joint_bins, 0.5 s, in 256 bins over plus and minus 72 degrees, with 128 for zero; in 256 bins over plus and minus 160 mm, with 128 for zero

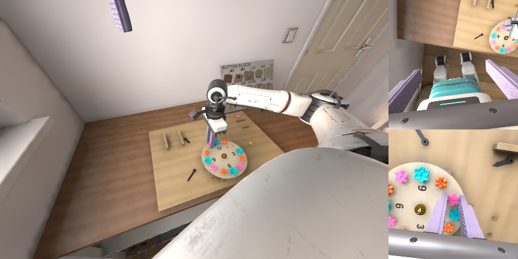R joints 53 68 -56 115 -103 94 -29, 396 -337 83, 0 0 -100, 95 -32 0, 22. L joints 150 -3 -103 55 -31 112 -117, 340 -30 531, 0 0 -100, 0 -100 0, 128. Torso joints 330. Base. Camera 136 -49 542, 57 -43 -70, -60 -80 0

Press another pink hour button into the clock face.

127 128 127 127 127 126 127 27 128 128 128 128 128 128 128 255 128 128 128 128
